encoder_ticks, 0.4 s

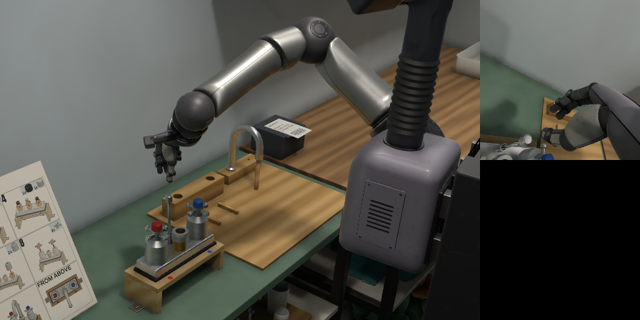R joints 126 5 64 95 -89 -86 120, 487 56 240, 3 -1 -100, 80 -60 3, 22, tips 12 22 105, 20 57 106, 6 57 105, -8 34 55. Torso joints 771. Base. Camera -237 1143 928, 41 -79 -45, -87 -49 7
3485,2106,2777,3131,1034,1069,3409,22,12,22,105,20,57,106,6,57,105,-8,34,55,771,0,0,2048

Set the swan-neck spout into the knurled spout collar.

3487,2107,2778,3134,1035,1068,3411,23,13,22,105,20,57,106,6,56,105,-8,34,55,771,22,-13,2048
